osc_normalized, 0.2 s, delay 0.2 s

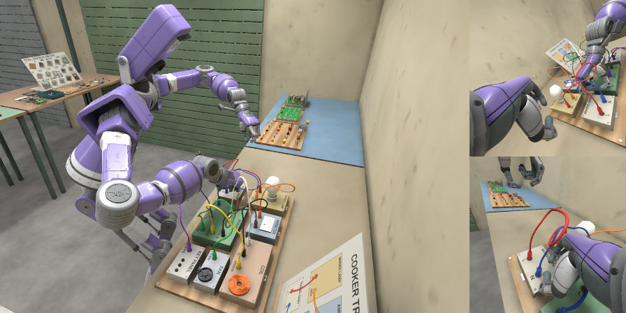R 416 -168 62, -10 36 -93, 96 28 0, 10, tips 17 29 106, 18 65 108, 6 43 74, -10 40 66. L 512 -13 179, 9 -31 -95, -43 85 -32, 14, tips 17 -27 106, 17 -67 107, 7 -44 74, -10 -40 66. Base. Camera 395 -999 694, 5 86 -50, 100 -5 1

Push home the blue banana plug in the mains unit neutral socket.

[-0.016, 0.056, -0.026, 0.000, 0.000, 0.000, 0.78, 0.000, 0.000, 0.000, 0.000, 0.000, 0.000, 0.000, 0.000, 0.000, 0.000, 0.000, 0.000, 0.000, 0.000, 0.000, 0.000, 0.000, 0.000, 0.71, 0.000, 0.000, 0.000, 0.000, 0.000, 0.000, 0.000, 0.000, 0.000, 0.000, 0.000, 0.000, 0.000, 0.000, 0.000]
